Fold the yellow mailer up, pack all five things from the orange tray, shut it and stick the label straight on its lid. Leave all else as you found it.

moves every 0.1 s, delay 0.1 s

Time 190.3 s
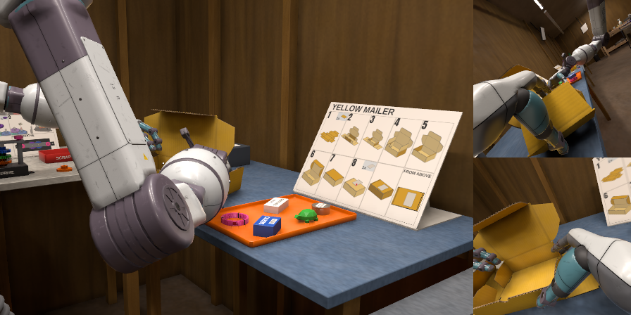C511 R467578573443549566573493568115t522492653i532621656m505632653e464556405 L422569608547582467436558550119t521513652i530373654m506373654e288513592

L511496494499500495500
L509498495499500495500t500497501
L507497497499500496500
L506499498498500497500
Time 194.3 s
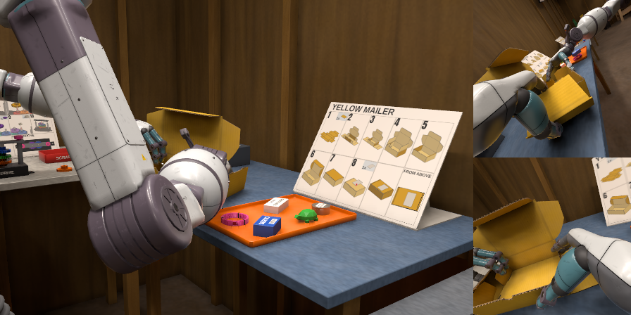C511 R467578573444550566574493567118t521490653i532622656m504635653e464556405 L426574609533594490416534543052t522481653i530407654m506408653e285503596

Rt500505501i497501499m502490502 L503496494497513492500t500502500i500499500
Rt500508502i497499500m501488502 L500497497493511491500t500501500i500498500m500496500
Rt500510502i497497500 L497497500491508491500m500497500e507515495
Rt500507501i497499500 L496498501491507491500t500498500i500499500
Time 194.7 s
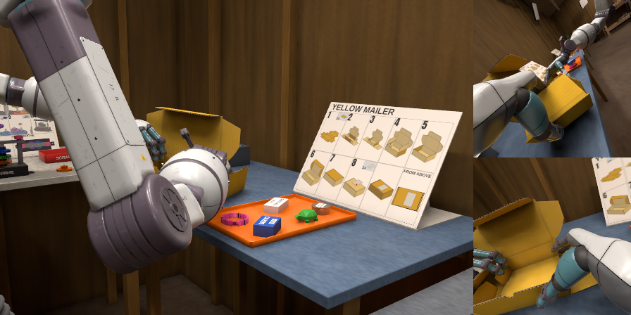C511 R467578573444550566574493567112t522495654i532621656m504634653e464556406 L426573607540589479428545552062t522488653i529405654m506405653e288509594

Rt500502500i497501500 L496498502491507491500t499500500i500496500m500495500
Rt500499499i497503499m502491501 L496498503490508491500t499504500i500488500m500491501
Rt500498500i498504499 L497498503490508491500t499508500i501483500m500488501
Rt500497500m502492502 L497499503490507492500t498512500i501482500m500487501
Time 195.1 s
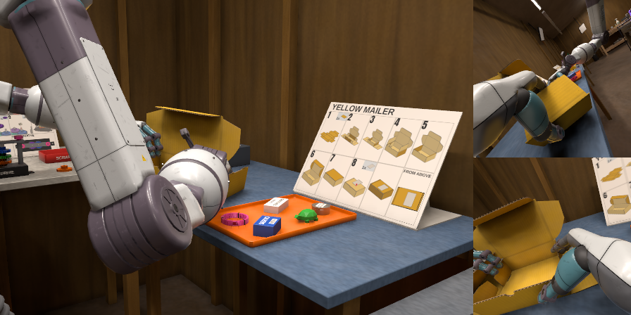C511 R467578573444550566573493567108t522498655i532620657m504633653e464556406 L425571607547581465438559552070t523490653i529400654m506399653e291514593

Ri498506498 L497500503492506494500t498511499i500491500m500491500
L498500502495503496500t499508499i500498500
Rt500504501i497503499m501491502 Lt500501500m500498500
Rt500505501 L500500500500500500500t500497500
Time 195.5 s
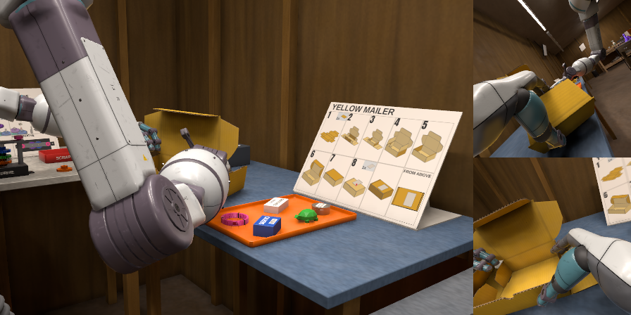C511 R467578573443550566573494568110t521494654i532617657m504632653e464556406 L424570608551572453448570549097t521503653i530384654m506387654e297518591

Lt500493501i500505501m500504501
Lt500497500i500508500m500507500
Rt500502500m502492501 Li500511501m500510500
Rt500501500i498505498 Li500511500m500511499
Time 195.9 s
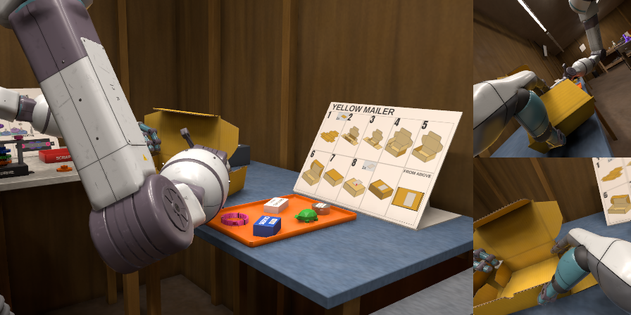C511 R467578573443549566573494568107t521497655i532617657m504631654e464556406 L424570608551572453448570549090t521500653i530389655m506390655e297518591

Rt500499500i498506498m502493501 Lt500497501i500501500m500501500
Rt500498500i498507498 Lt500489501i500502500m500499500
Ri498508498 Lt501476501i500509500m500501500
Ri498507498 Lt502464498i499519498m500508498
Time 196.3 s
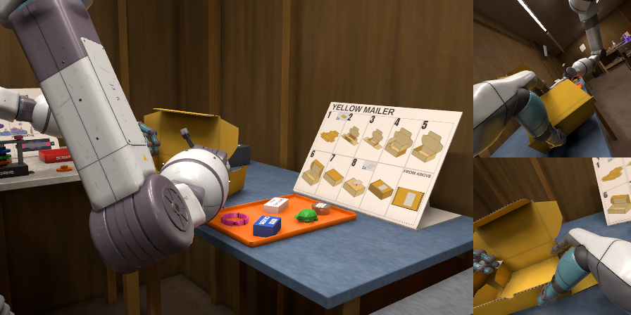C511 R467578573443549566573494568109t521494654i532616657m504631654e464556406 L424570608551572453448570549080t521496653i530397655m506395654e297518591

Rt500504501i498505499m501492501 Lt502463496i499521497m500510498
Rt500506501i498501499m502490501 Lt501462494i500523496m500512498
Rt500507501 Lt501464493i500523496m500512499
Rt500506501m502489502 Lt500467494
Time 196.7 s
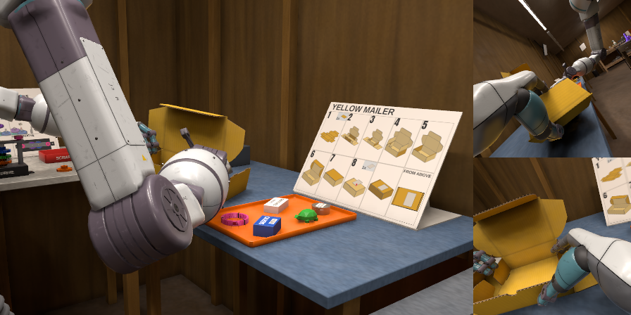C511 R467578573444550566574494567108t521497655i533618657m504632653e464556406 L423570608551572453447569549058t523484653i529404653m506407652e296518591

Rt500502500i497503499m502491501 Lt500471496i500519498m500505500
Rt500499500i497504499m502492502 Lt499475497i501515499m500502500
Rt500498500i497505499 Lt499481498i501511500m500499500
Rt500496500i497506499m502493502 L501502499501501500500t499490499i500506500
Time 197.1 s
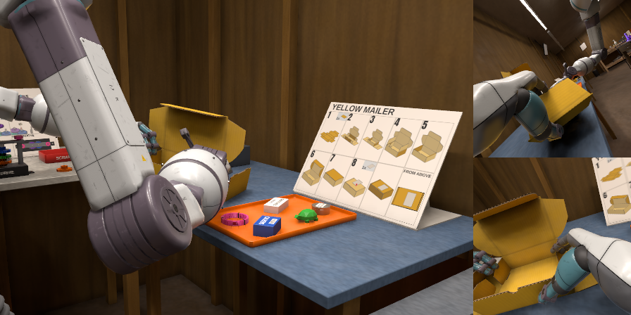C511 R467578573444550566574493567107t521497655i533618656m504632653e463556405 L423570608551572453446569549058t522485653i529404654m506409653e296518591

L498504501504500504500t500499500i499502500m500501500e498491504
Rt501498499 L497506502507499506500t500501500i499501499m500501500e494487506
Ri497505498m502493501 L496507502508498507500i500501499m500499500
Rt500499500 L495511500506497507500m500499500
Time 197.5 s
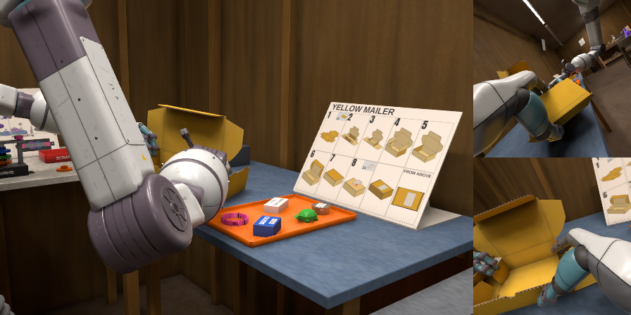C511 R467578573443549566573494568112t521494654i532621656m504631654e464556406 L423572609547577458442563551061t523487653i529403654m506409653e295515593

Rt500499500 L495509502505497505500t500499500i500501500m500498500
Rt500497500i498506499m502496501 L493509503505498504500t500502500i500498500m500497500
Rt501500500i498504499m502494501 L490508505503498504500t499505500i501493501m500491500
Rt500501500 L488506507502498502500t499510500i501487501m500485501
